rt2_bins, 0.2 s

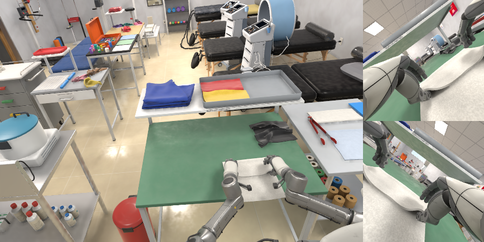R 731 -20 35, 55 7 -83, 82 11 56, 36, tips 14 24 134, 25 77 135, 7 77 136, -11 77 132. L 740 175 37, 55 -12 -83, -81 18 -56, 36, tips 14 -24 134, 25 -77 135, 6 -77 135, -11 -77 131. Base. Camera -148 423 1028, 82 0 -57, -7 -99 -10

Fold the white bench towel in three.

0 127 128 129 128 128 128 168 128 128 128 128 128 128 128 128 128 128 128 128 127 128 128 128 128 128 167 128 128 128 128 128 128 128 128 128 128 128 128 128 128 128
